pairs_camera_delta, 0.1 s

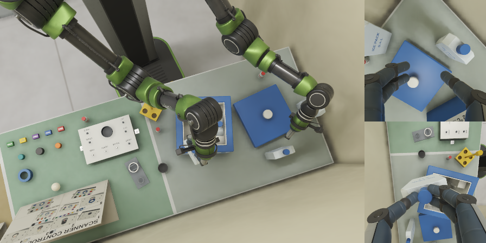R 43 93 931, -17 21 96, -36 -92 13, 13, tips 0 -18 144, 12 12 146, -12 12 146. L 456 25 1148, 14 25 96, -58 80 -12, 51, tips 0 35 145, 12 -34 146, -12 -34 146. Base. Camera 1350, 1 -15 -99

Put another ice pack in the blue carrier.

R: position x=+0 y=+0 z=-1 rotation rx=-0.1 ry=+0.0 rz=+0.0 grip=-13 thumb thumb_x=+0 thumb_y=+21 thumb_z=-10 index index_x=+0 index_y=-16 index_z=-7 middle middle_x=+0 middle_y=-17 middle_z=-7 | L: position x=+0 y=+0 z=+0 grip=+1 thumb thumb_x=+0 thumb_y=+0 thumb_z=+0 index index_x=+0 index_y=-1 index_z=+1 middle middle_x=+0 middle_y=-1 middle_z=+1 | base forward=-17 left=+50 turn_left=-4.3
